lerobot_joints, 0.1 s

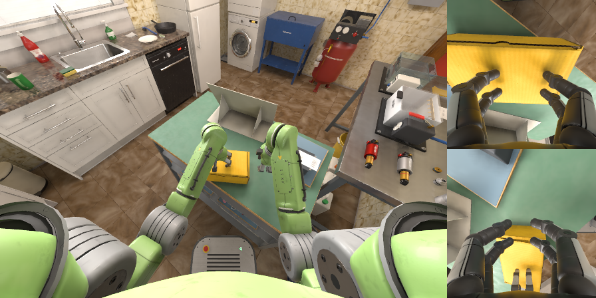R joints -4 -48 96 68 130 130 -38, 451 -184 961, 22 -3 -98, -97 10 -22, 30, tips 18 -23 147, 18 23 147, -18 23 146, -18 -23 147. L joints -25 -25 84 51 39 -123 -28, 483 28 918, 19 -2 -98, 9 100 -1, 71, tips 18 43 146, 18 -44 146, -18 -43 146, -18 43 146. Torso joints 716. Base. Head 0 54. Camera 104 0 1552, 58 0 -81, 0 -100 0
{"right_j1.pos": -3.8, "right_j2.pos": -47.7, "right_j3.pos": 96.4, "right_j4.pos": 67.5, "right_j5.pos": 130.3, "right_j6.pos": 130.2, "right_j7.pos": -38.0, "right_grip.pos": 24, "right_thumb_x.pos": 18.2, "right_thumb_y.pos": -23.0, "right_thumb_z.pos": 146.7, "right_index_x.pos": 18.4, "right_index_y.pos": 23.0, "right_index_z.pos": 146.9, "right_middle_x.pos": -18.4, "right_middle_y.pos": 23.1, "right_middle_z.pos": 146.4, "right_ring_x.pos": -18.4, "right_ring_y.pos": -22.6, "right_ring_z.pos": 146.6, "left_j1.pos": -24.8, "left_j2.pos": -25.3, "left_j3.pos": 84.2, "left_j4.pos": 51.2, "left_j5.pos": 39.4, "left_j6.pos": -123.4, "left_j7.pos": -28.1, "left_grip.pos": 56, "left_thumb_x.pos": 18.1, "left_thumb_y.pos": 42.7, "left_thumb_z.pos": 146.1, "left_index_x.pos": 18.4, "left_index_y.pos": -44.1, "left_index_z.pos": 146.2, "left_middle_x.pos": -18.4, "left_middle_y.pos": -43.1, "left_middle_z.pos": 146.2, "left_ring_x.pos": -18.4, "left_ring_y.pos": 42.9, "left_ring_z.pos": 146.4, "t1.pos": 715.6, "forward.pos": 0.0, "left.pos": 0.0, "turn_left.pos": 0.0, "pan.pos": 0.1, "tilt.pos": 54.4}

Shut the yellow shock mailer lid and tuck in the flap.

{"right_j1.pos": -3.8, "right_j2.pos": -47.6, "right_j3.pos": 96.2, "right_j4.pos": 67.5, "right_j5.pos": 130.4, "right_j6.pos": 130.0, "right_j7.pos": -37.9, "right_grip.pos": 24, "right_thumb_x.pos": 18.2, "right_thumb_y.pos": -22.4, "right_thumb_z.pos": 146.2, "right_index_x.pos": 18.4, "right_index_y.pos": 22.8, "right_index_z.pos": 147.0, "right_middle_x.pos": -18.4, "right_middle_y.pos": 23.4, "right_middle_z.pos": 146.8, "right_ring_x.pos": -18.4, "right_ring_y.pos": -23.6, "right_ring_z.pos": 146.1, "left_j1.pos": -26.3, "left_j2.pos": -31.4, "left_j3.pos": 83.3, "left_j4.pos": 58.7, "left_j5.pos": 35.9, "left_j6.pos": -120.1, "left_j7.pos": -28.9, "left_grip.pos": 56, "left_thumb_x.pos": 18.0, "left_thumb_y.pos": 42.7, "left_thumb_z.pos": 146.1, "left_index_x.pos": 18.4, "left_index_y.pos": -43.1, "left_index_z.pos": 147.2, "left_middle_x.pos": -18.4, "left_middle_y.pos": -43.4, "left_middle_z.pos": 146.2, "left_ring_x.pos": -18.4, "left_ring_y.pos": 43.2, "left_ring_z.pos": 146.4, "t1.pos": 715.9, "forward.pos": 0.1, "left.pos": 0.0, "turn_left.pos": 0.0, "pan.pos": 0.1, "tilt.pos": 54.4}
